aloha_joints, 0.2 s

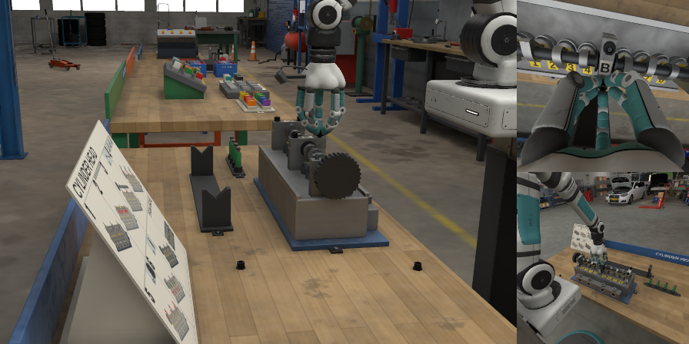R joints 4 11 130 0 39 132, 453 -23 197, 0 0 -100, -72 -70 0, 19, tips 0 -16 146, 17 -5 145, 11 15 146, -10 15 146, -15 -5 146. Torso joints 733. Base. Camera 825 1316 466, -16 -95 -26, -99 17 1
[0.064, 0.198, 2.262, 0.007, 0.681, 2.301, 0.12, 0.000, -0.016, 0.146, 0.017, -0.005, 0.145, 0.011, 0.015, 0.146, -0.010, 0.015, 0.146, -0.015, -0.005, 0.146, 0.733, 0.000, 0.000, 0.000]

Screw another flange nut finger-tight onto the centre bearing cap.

[0.061, 0.193, 2.268, 0.002, 0.674, 1.845, 0.14, 0.000, -0.018, 0.146, 0.019, -0.006, 0.146, 0.011, 0.015, 0.147, -0.011, 0.015, 0.146, -0.018, -0.006, 0.147, 0.733, 0.000, 0.000, 0.000]
